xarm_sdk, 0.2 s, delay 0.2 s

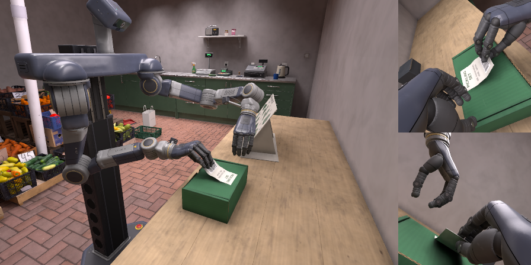R 491 -3 127, 81 8 -57, 57 6 82, 0, tips 15 40 124, 21 52 126, 4 51 125, -12 47 122, -28 49 110. L 561 103 150, -5 -3 -100, -10 99 -3, 26, tips 15 -26 124, 21 -67 126, 4 -68 125, -13 -68 122, -28 -70 110. Base. Camera 766 -654 503, -41 84 -34, 90 44 1
right.set_servo_cartesian([490.8, -3.4, 126.8, 125.1, 0.1, 95.9])
right.set_gripper_position(0)
right.move_thumb(15.2, 40.1, 124.1)
right.move_index(21.0, 51.7, 125.7)
right.move_middle(3.6, 51.2, 125.1)
right.move_ring(-12.4, 46.9, 121.6)
right.move_little(-27.9, 49.0, 109.6)
left.set_servo_cartesian([561.5, 102.7, 149.6, -178.5, -2.8, -174.1])
left.set_gripper_position(233)
left.move_thumb(15.1, -26.2, 124.4)
left.move_index(21.0, -67.2, 125.6)
left.move_middle(3.5, -67.8, 125.4)
left.move_ring(-12.6, -68.0, 121.7)
left.move_little(-28.0, -70.4, 109.5)
base.move(0.0, 0.0, 0.0)

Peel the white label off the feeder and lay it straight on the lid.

right.set_servo_cartesian([489.1, -5.2, 126.6, 125.1, 0.1, 97.1])
right.move_thumb(16.1, 48.6, 121.2)
right.move_index(20.3, 46.2, 123.6)
right.move_middle(4.1, 48.7, 123.8)
right.move_ring(-12.4, 47.5, 121.5)
right.move_little(-27.7, 49.7, 109.2)
left.set_servo_cartesian([561.2, 102.7, 149.8, -178.5, -2.8, -174.1])
left.set_gripper_position(234)
left.move_thumb(15.2, -25.6, 124.3)
left.move_index(21.0, -67.1, 126.2)
left.move_middle(3.5, -68.0, 125.8)
left.move_little(-27.9, -70.2, 109.5)
